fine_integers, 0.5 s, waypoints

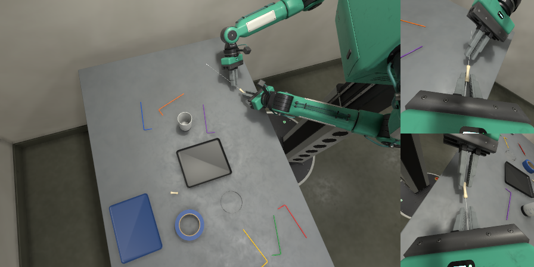R 371 -112 44, -21 70 -68, 61 64 47, 10. L 315 -55 51, 53 -52 -67, -70 -71 0, 11. Base. Camera 520 510 1029, -1 -34 -94, -100 -6 3
37065,-11246,4352,-7248,-24284,-9270,981,31539,-5502,5069,24215,-9856,10826,1147,0,0,0

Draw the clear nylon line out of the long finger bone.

37348,-11246,4049,-7247,-24301,-9259,8,31551,-5492,5064,24215,-9855,10824,743,2,3,-2
